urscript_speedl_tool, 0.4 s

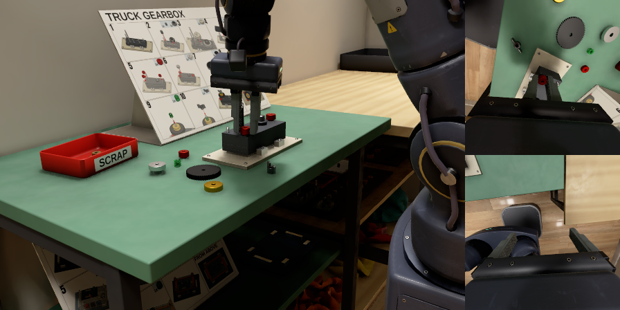R 383 45 946, 0 100 0, 62 0 78, 110. L 17 197 775, -3 98 20, -96 -8 26, 18. Camera 263, -1 31 95, 100 3 0

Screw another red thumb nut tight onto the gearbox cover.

speedl(in_tool([0.000, 0.000, 0.000, 0.00, 0.00, 0.00]), a=5) # right
rq_move(0) # right
speedl(in_tool([0.001, -0.001, 0.001, 0.00, 0.00, 2.17]), a=5) # left
rq_move(226) # left
